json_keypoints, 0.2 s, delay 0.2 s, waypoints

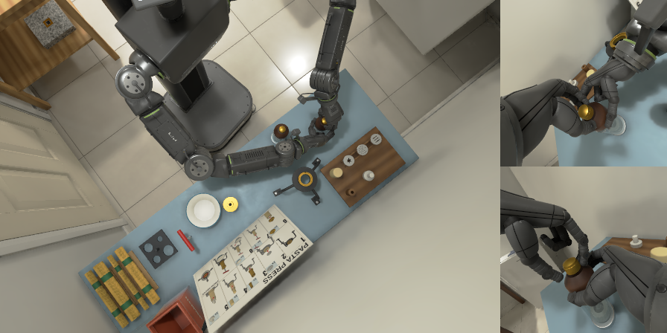R 560 140 127, -32 85 -42, 94 35 0, 46, tips 14 9 104, 21 68 105, 6 69 105, -8 36 47, -18 35 43. L 555 140 164, -3 1 -100, -97 26 3, 29, tips 13 -19 104, 20 -60 105, 5 -60 105, -9 -34 55, -18 -33 49. Base. Camera 525 -231 1255, -5 7 -100, 75 66 0
{"right": {"points": [598.4, 37.7, 177.5, 528.8, 127.9, 127.4, 591.0, 151.4, 127.3], "thumb": [13.7, 9.3, 104.4], "index": [20.7, 67.9, 105.2], "middle": [5.6, 68.8, 105.1], "ring": [-8.3, 36.1, 47.2], "little": [-18.1, 35.2, 43.1]}, "left": {"points": [559.4, 138.4, 283.6, 532.0, 145.9, 164.5, 578.9, 133.4, 162.8], "thumb": [12.9, -18.6, 104.1], "index": [19.8, -59.8, 104.9], "middle": [5.0, -59.8, 104.8], "ring": [-8.6, -33.9, 55.2], "little": [-18.0, -32.9, 49.2]}, "base": [0.0, 0.0, 0.000]}

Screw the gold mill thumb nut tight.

{"right": {"points": [597.7, 37.0, 175.5, 535.3, 129.9, 125.1, 583.5, 147.9, 125.1], "thumb": [13.4, 47.2, 93.0], "index": [18.3, 49.7, 102.2], "middle": [4.7, 50.3, 100.6], "ring": [-8.3, 35.9, 46.4], "little": [-17.7, 35.2, 43.2]}, "left": {"points": [560.4, 138.8, 285.3, 540.1, 124.5, 165.4, 579.9, 153.4, 165.3], "thumb": [12.9, -18.7, 104.1], "index": [19.8, -60.5, 104.9], "middle": [5.0, -59.7, 104.8], "ring": [-8.6, -34.0, 55.5], "little": [-17.4, -33.3, 49.2]}, "base": [-0.3, 0.4, 0.000]}
